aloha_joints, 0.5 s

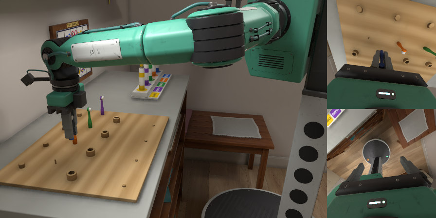R joints 117 46 -75 138 -52 97 -83, 302 -156 337, 0 0 -100, 0 -100 0, 110. L joints 78 96 -88 92 91 -80 18, 410 703 81, 0 0 -100, 38 -92 0, 12. Torso joints 648. Base. Camera -154 1152 426, 49 -79 -38, -85 -53 2
[1.356, 1.683, -1.527, 1.598, 1.587, -1.397, 0.306, 0.11, 2.044, 0.797, -1.316, 2.404, -0.904, 1.699, -1.446, 1.00, 0.648, 0.000, 0.000, 0.000]

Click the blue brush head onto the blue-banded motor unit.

[1.348, 1.678, -1.423, 1.963, 1.566, -1.494, 0.678, 0.00, 2.044, 0.796, -1.317, 2.403, -0.905, 1.699, -1.446, 1.00, 0.648, 0.000, 0.000, 0.000]
